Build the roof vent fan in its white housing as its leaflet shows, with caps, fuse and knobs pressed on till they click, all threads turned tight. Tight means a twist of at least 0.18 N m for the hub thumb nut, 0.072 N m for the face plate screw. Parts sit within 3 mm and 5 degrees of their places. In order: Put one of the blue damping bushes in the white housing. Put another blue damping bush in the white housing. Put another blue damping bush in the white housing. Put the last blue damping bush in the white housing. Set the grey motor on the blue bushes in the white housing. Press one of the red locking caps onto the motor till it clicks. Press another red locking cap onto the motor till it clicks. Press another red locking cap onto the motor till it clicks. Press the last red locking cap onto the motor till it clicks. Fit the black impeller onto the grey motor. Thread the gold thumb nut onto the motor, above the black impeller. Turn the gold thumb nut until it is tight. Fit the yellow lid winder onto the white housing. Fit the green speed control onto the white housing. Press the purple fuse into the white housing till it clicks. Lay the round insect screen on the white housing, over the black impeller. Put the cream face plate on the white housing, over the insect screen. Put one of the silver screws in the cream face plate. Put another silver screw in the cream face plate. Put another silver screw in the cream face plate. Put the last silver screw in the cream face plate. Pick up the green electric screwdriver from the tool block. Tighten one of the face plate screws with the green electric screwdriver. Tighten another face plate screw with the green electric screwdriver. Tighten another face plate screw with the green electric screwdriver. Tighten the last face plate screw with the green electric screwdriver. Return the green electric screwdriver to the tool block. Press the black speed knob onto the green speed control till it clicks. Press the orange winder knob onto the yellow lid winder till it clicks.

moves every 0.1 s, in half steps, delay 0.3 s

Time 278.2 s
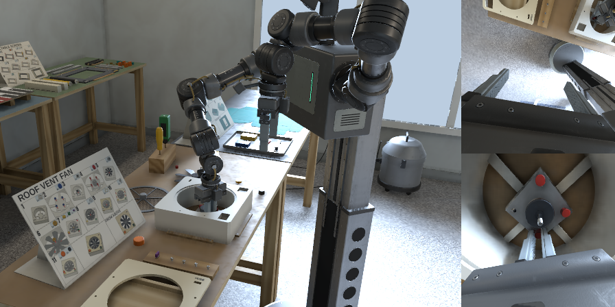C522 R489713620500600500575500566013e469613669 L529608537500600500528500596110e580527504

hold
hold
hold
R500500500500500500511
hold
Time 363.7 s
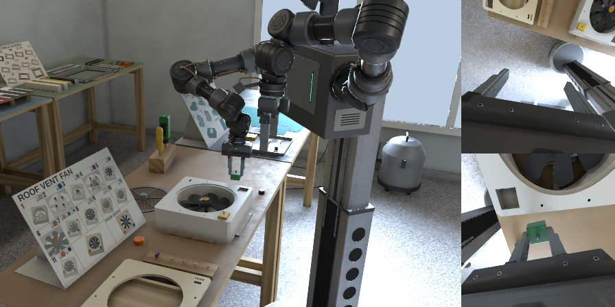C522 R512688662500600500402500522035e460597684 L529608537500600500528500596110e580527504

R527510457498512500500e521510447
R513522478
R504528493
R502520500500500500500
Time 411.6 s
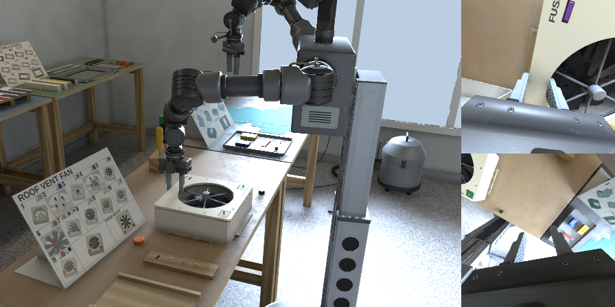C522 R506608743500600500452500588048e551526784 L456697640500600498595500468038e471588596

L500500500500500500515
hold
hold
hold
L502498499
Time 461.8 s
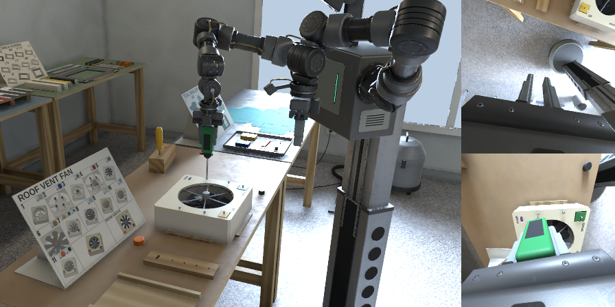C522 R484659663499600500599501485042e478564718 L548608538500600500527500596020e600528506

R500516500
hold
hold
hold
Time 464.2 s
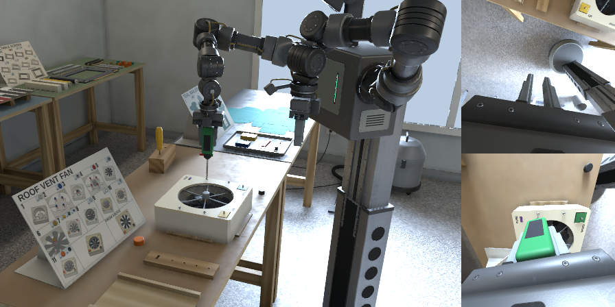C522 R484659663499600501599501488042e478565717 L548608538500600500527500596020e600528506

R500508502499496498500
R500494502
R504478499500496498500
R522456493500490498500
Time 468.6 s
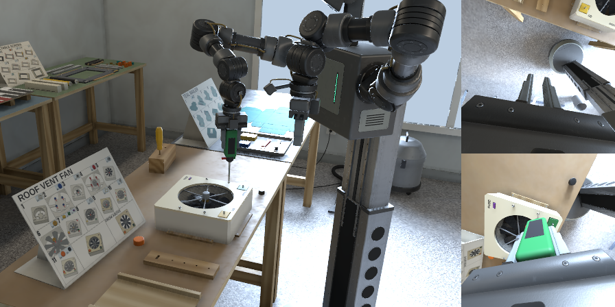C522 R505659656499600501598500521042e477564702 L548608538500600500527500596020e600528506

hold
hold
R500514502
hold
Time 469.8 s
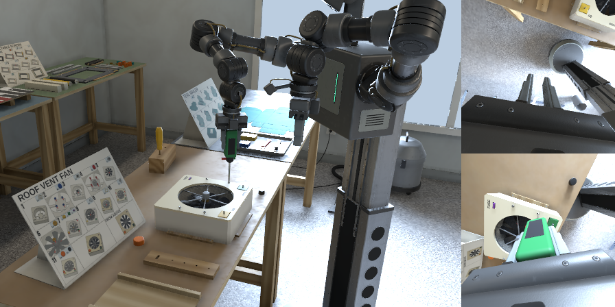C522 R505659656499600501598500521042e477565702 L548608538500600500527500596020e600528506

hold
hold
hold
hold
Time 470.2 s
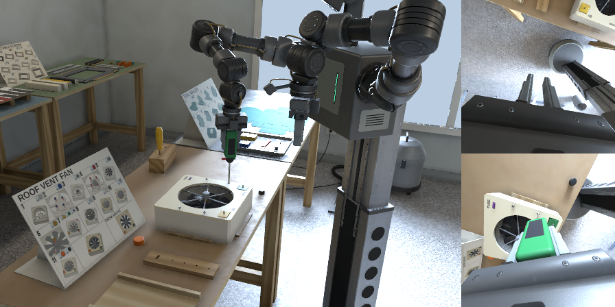C522 R505659656499600501597500522042e477565702 L548608538500600500527500596020e600528506

hold
hold
hold
hold
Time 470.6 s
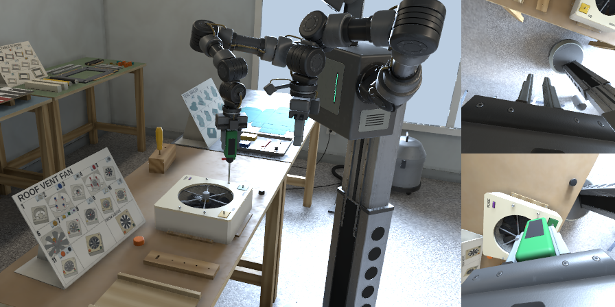C522 R505659656500600501597500523042e477565702 L548608538500600500527500596020e600528506

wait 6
R500512500499500498500
R500508500499496498500
R499494498
R497480493
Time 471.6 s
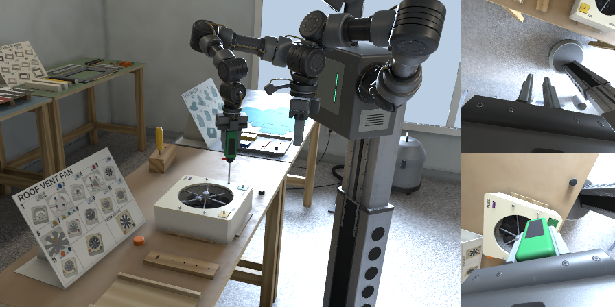C522 R505659656499600501597501523042e477565702 L548608538500600500527500596020e600528506

R490468471
R486466447500502502500
R476474418
R467482394500504502500
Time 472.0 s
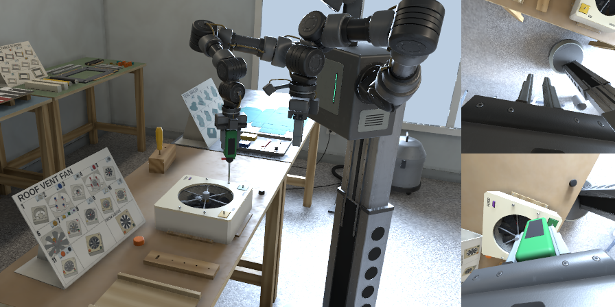C522 R504657655501600501597499524042e477562702 L547608538500600500527500596020e600528506

R460490380
R457494377500504500500e518500406
R455498375e526500397
R459500377498502501500e532504397
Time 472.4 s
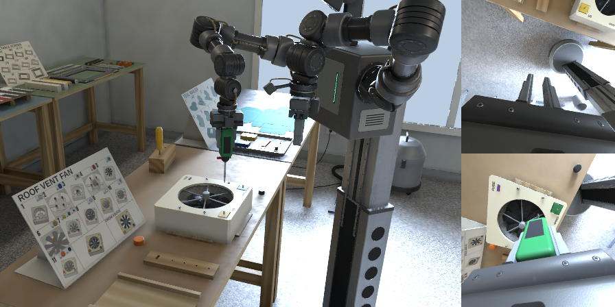C522 R499653637500600501597500522042e479560687 L548608538500600500527500596020e600528506

R462500380e538506398
R466498389
R474498410
R484498439
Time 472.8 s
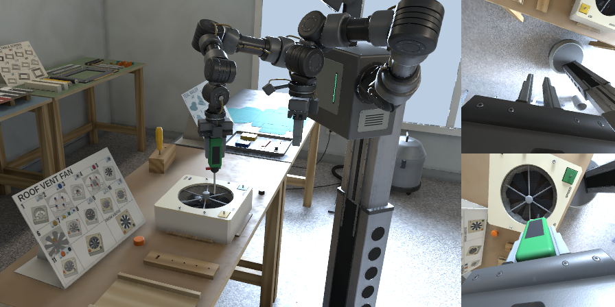C522 R490653612501600501598499521042e486561665 L548608538500600500527500596020e600528506

R490498471
hold
hold
hold
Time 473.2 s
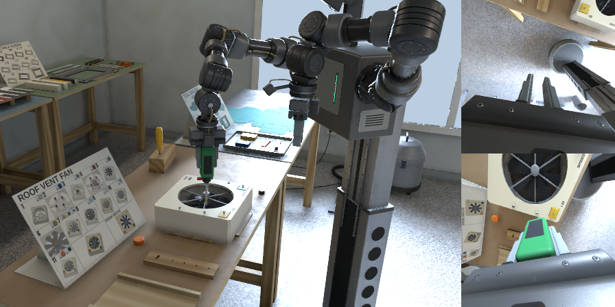C522 R485653595500600500598500521042e492563653 L548609538500600500527500596020e600528506

hold
R500508502
R499516506
R498518508500502500500
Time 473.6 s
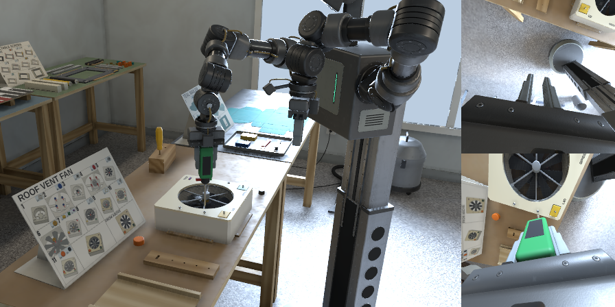C522 R485653595500600500598500521042e492563653 L548608538500600500527500596020e600528506

R499514506
R501508502
R502502500
hold
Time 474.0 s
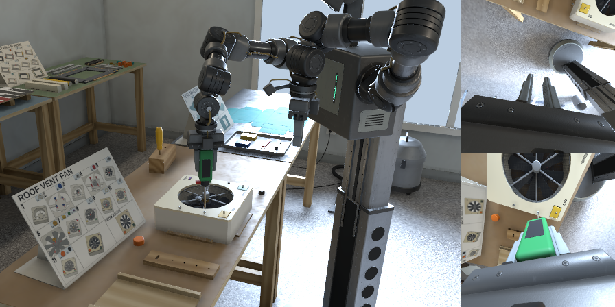C522 R485656596500600500598500520042e491566653 L548608538500600500527500596020e600528506

hold
hold
R500500502
R500506502
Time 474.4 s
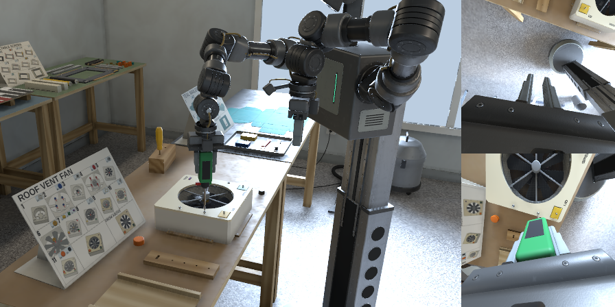C522 R485657596500600500598500520042e491566653 L548608538500600500527500596020e600528506

R501512502
R502512500
R502514500
R500516500
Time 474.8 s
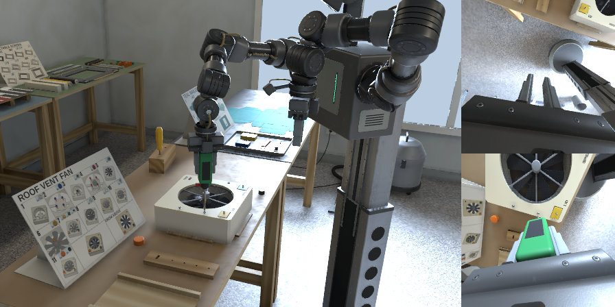C522 R485658596500600500598500520042e491567653 L548608538500600500527500596020e600528506

hold
hold
R498518501
hold
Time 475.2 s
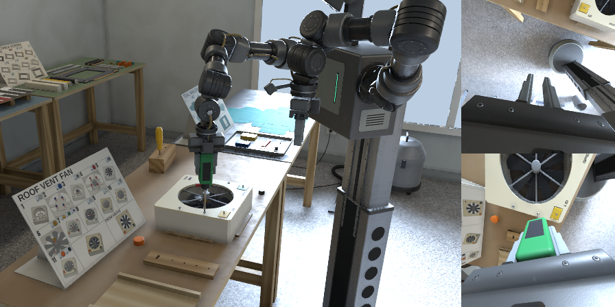C522 R485658596499600500598501520042e491567653 L548608538500600500527500596020e600528506

hold
R500516500
hold
hold
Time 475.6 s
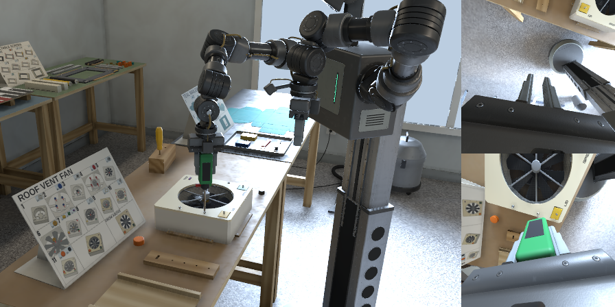C522 R485658596499600500598501520042e491567653 L548608538500600500527500596020e600528506

R500516502
R500516502
hold
R500516500
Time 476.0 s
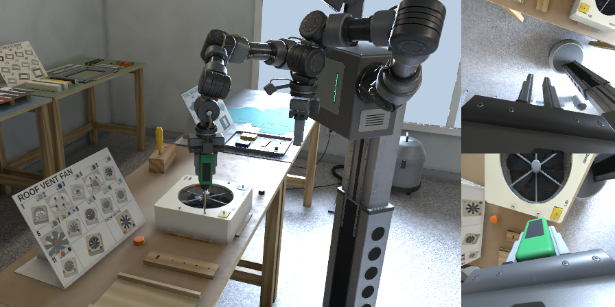C522 R485659596499600500598501520042e491567653 L548608538500600500527500596020e600528506

hold
R500516500
hold
R500518502
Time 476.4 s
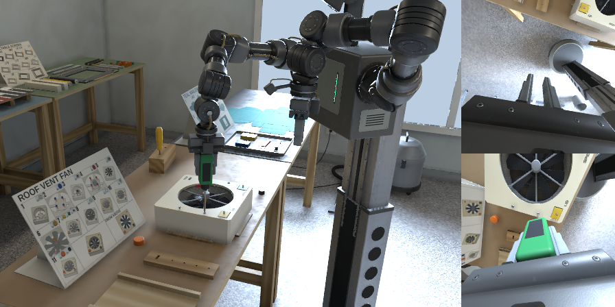C522 R485659596499600500598501520042e491567653 L548608538500600500527500596020e600528506

hold
hold
R498516500
hold
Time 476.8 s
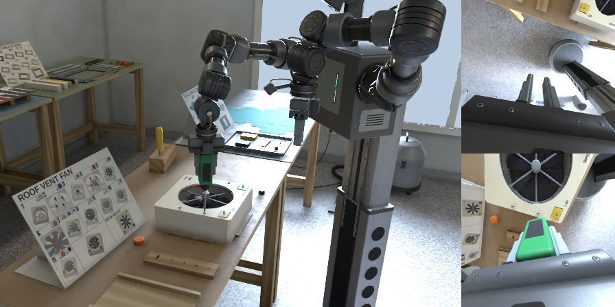C522 R485659596499600500598501520042e491568653 L548608538500600500527500596020e600528506

R500516500
hold
R500518502
hold
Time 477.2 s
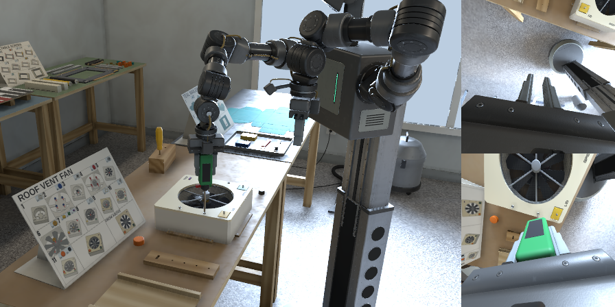C522 R485659596500600500598500520042e491568653 L548608538500600500527500596020e600528506

hold
hold
hold
R498518500
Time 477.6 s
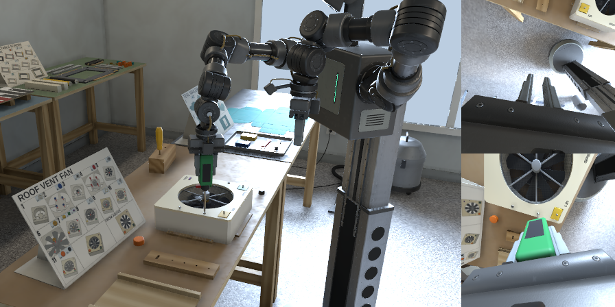C522 R485660596499600500598501521042e491568653 L548608538500600500527500596020e600528506

hold
hold
R500516502
hold
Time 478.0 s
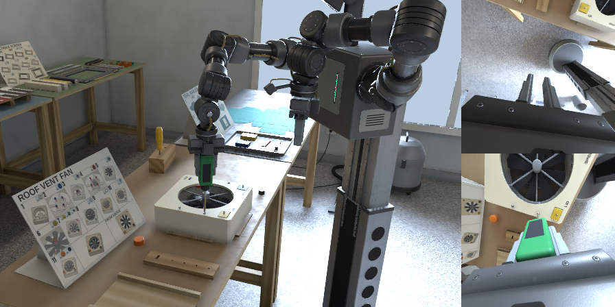C522 R485660596499600500598501522042e491568652 L548608538500600500527500596020e600528506

hold
hold
R498514501500500498500
R498510501500496498500
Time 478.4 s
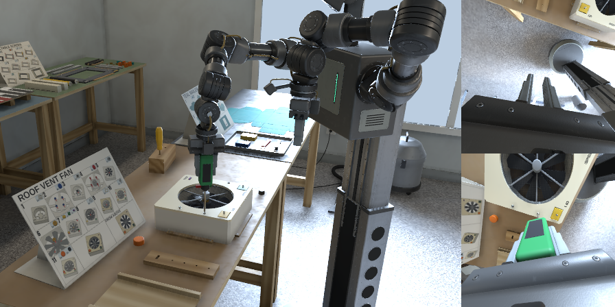C522 R485660596499600500598501522042e491568653 L548608538500600500527500596020e600528506

R498496501500496498500
R495480503
R478462507
R456452512
R433462523
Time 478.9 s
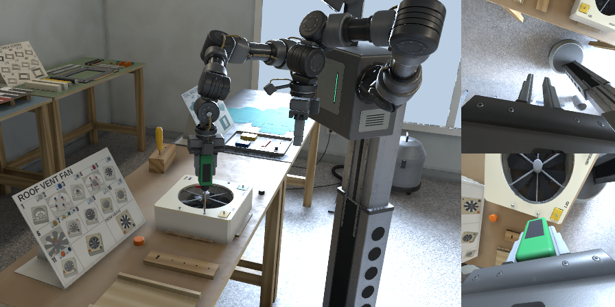C522 R485659596500600500597500524042e491567653 L548608538500600500527500596020e600528506

R414476527
R420488524500504500500
R439496516500506500500
R470498507500504502500
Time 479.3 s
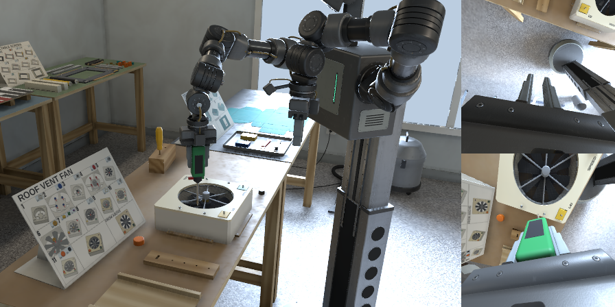C522 R474651599500600500597500524042e490563656 L548608538500600500527500596020e600528506

hold
hold
hold
hold
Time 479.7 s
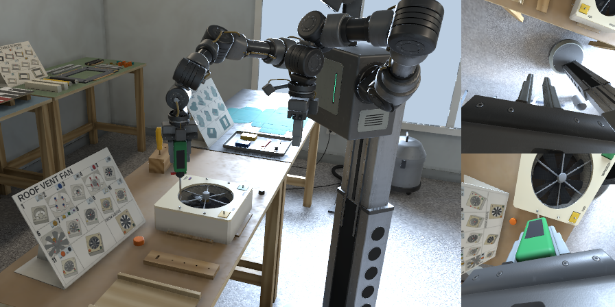C522 R463651602500600500598500521042e490564656 L547608538500600500527500596020e600528506

R497514503
R499528506
R501532506
R501522504
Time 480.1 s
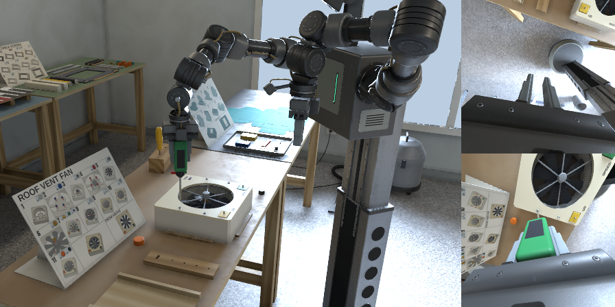C522 R464651602500600500598500521042e490564656 L548608538500600500527500596020e600528506

R501512502
hold
hold
hold
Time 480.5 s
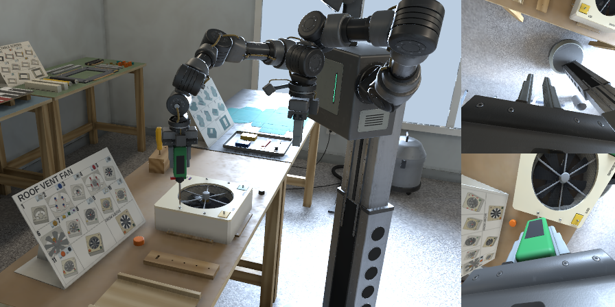C522 R464657603500600500598500521042e489568656 L548608538500600500527500596020e600528506

R500500500
R502506500
R501512502
R501512502
R502514500
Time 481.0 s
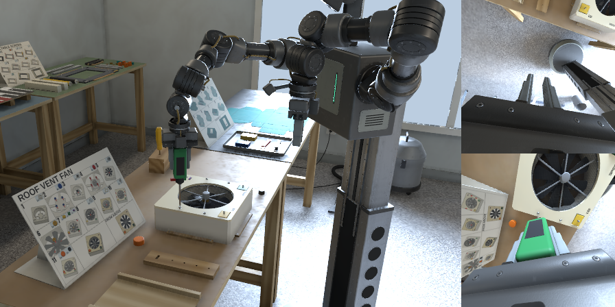C522 R464658603500600500598500521042e489569656 L548608538500600500527500596020e600528506

R500516500
R500518500
hold
R500520500
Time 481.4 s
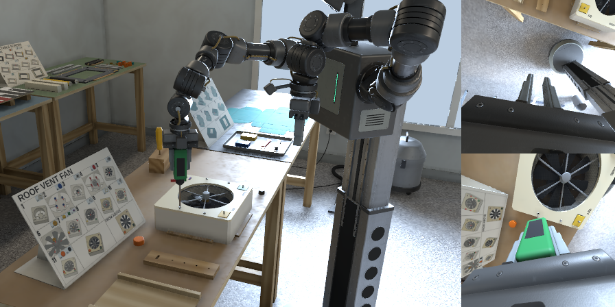C522 R464658603499600500598501521042e489569656 L548608538500600500527500596020e600528506

hold
hold
hold
hold
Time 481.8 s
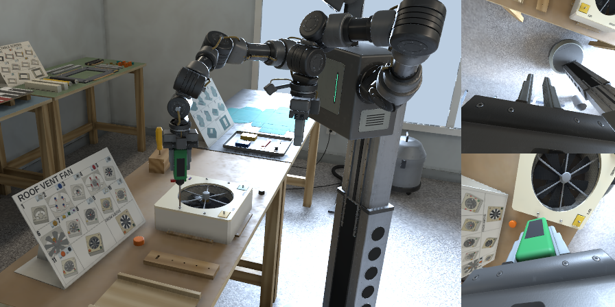C522 R464658603499600500598501521042e489569656 L548608538500600500527500596020e600528506

hold
hold
R500520500
hold
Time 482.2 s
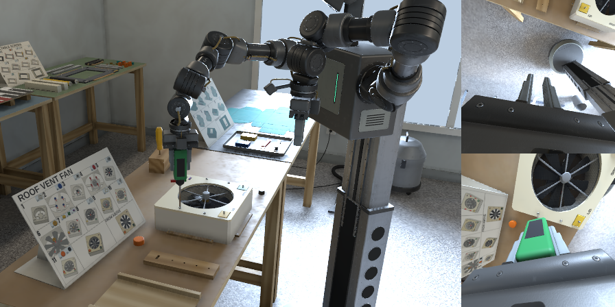C522 R464659603499600500598501521042e489569656 L548608538500600500527500596020e600528506

hold
hold
hold
R500520500
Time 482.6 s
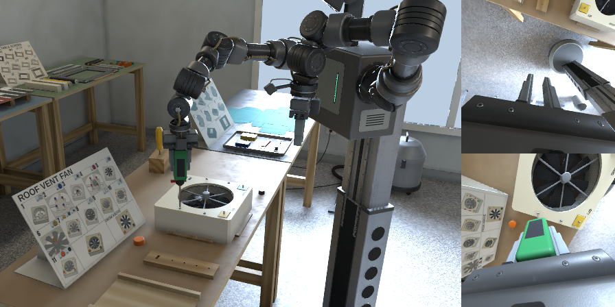C522 R464659603499600500598501521042e489570656 L548608538500600500527500596020e600528506

hold
hold
hold
hold
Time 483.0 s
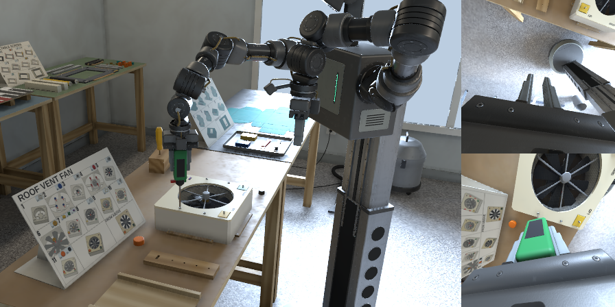C522 R464659603499600500598501521042e489570656 L548608538500600500527500596020e600528506

R500520500
hold
hold
hold
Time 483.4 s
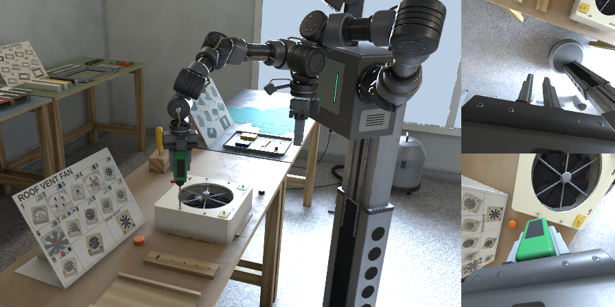C522 R464659603499600500598501521042e489570655 L548608538500600500527500596020e600528506

hold
R500518500
hold
hold
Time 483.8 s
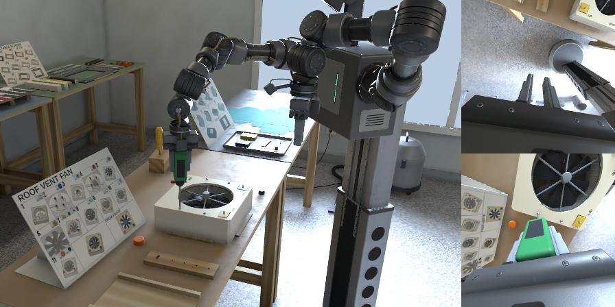C522 R464660603499600500598501522042e489570655 L548608538500600500527500596020e600528506

R500520502
hold
hold
hold
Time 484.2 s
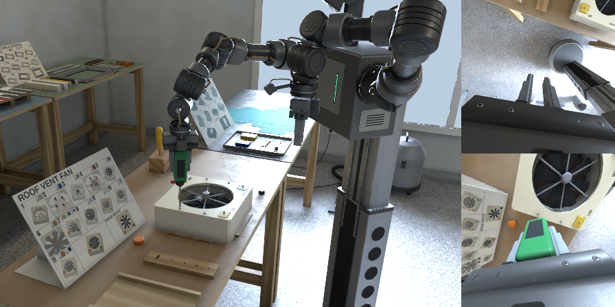C522 R464660603499600501597501523042e489570655 L548608538500600500527500596020e600528506

hold
R500518502499500498500
R500512502499496498500
R499500504
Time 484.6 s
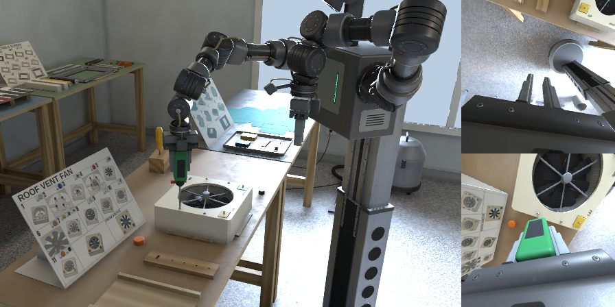C522 R464660603499600500597501523042e489570655 L548608538500600500527500596020e600528506

R496484509
R490470535
R483460564502502499500
R479464592
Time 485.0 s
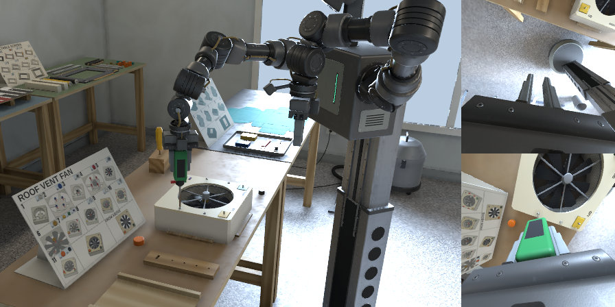C522 R463659604500600499597500525042e488569658 L548609538500600500527500596020e600528506

R474472613500502500500
R468478626500504500500e468472618
R467482630e477476618
R470484629e485478616
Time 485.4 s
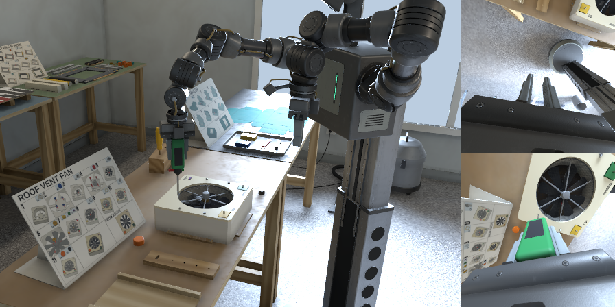C522 R459652621500600500597500524042e482563674 L548608538500600500527500596020e600528506

R473484631500502500500e493482619
R478484630e500484613
R478486630500502500500e506488606
R479486633
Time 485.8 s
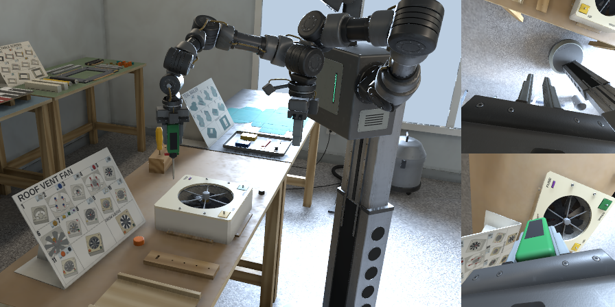C522 R452649647500600500598500522042e478559699 L547608538500600500527500596020e600528506

R481488633
R484488632502502500500
R486488630
R487488633e532496590
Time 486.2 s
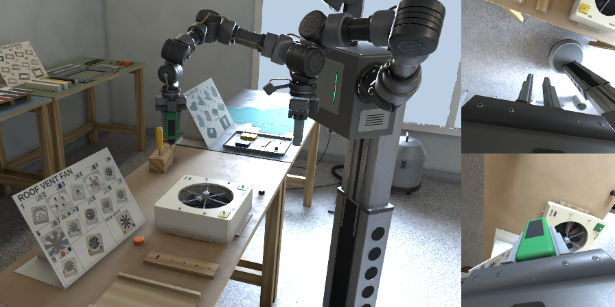C522 R448647675500600499598500521042e481557722 L548608538500600500527500596020e600528506

R490492631500502500500e536498584
R490492631500504500500e537502579
R490496631500506500500e536508572
R487500633500506500500e534508564
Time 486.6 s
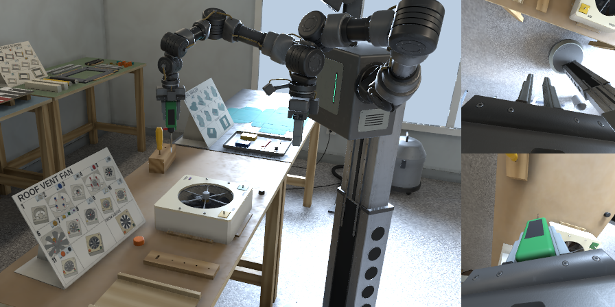C522 R445645702500600500598500520042e487557742 L548608538500600500527500596020e600528506

R485504632502508500500
R478512630502512500500
R473524623502518500500
R459538612502526500500
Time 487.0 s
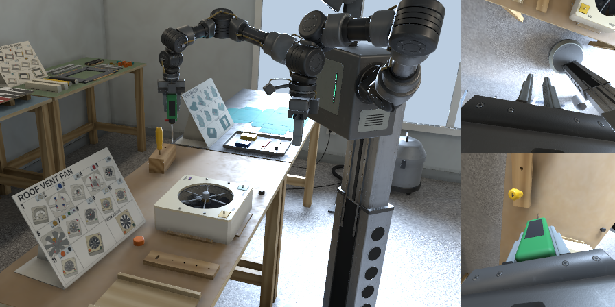C522 R442646729500600499599500516042e495559756 L548608538500600500527500596020e600528506

R452550591502530500500
R455548561502528500500
R464538533501522502500e472546469
R479520511501514502500
